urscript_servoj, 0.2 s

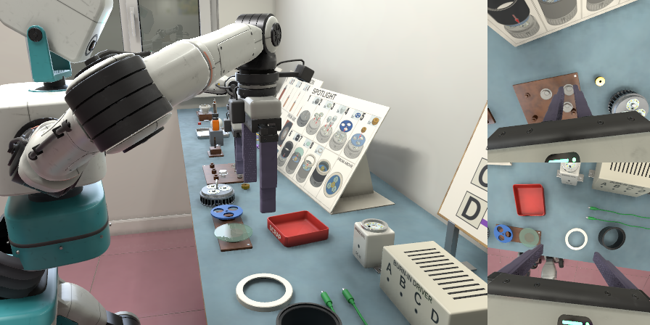R joints 147 62 -124 109 -61 100 -127, 379 -326 971, 0 0 -100, -20 -98 0, 128. L joints 101 33 -102 76 -79 86 -154, 554 212 818, 0 0 -100, -26 -97 0, 23. Torso joints 217. Base. Camera 103 -953 1243, 35 88 -31, 93 -38 -2
servoj([2.5681, 1.0834, -2.1660, 1.8960, -1.0704, 1.7367, -2.2248]) # right
rq_move(0) # right
servoj([1.7707, 0.5804, -1.7878, 1.3223, -1.3831, 1.5095, -2.6866]) # left
rq_move(208) # left
set_torso([0.217])
set_base([0.000, 0.000, 0.0000])

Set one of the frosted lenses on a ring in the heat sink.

servoj([1.7934, 0.5781, -1.7770, 1.3150, -1.3703, 1.5379, -2.6902]) # left
rq_move(219) # left
set_base([0.000, 0.000, 0.0002])
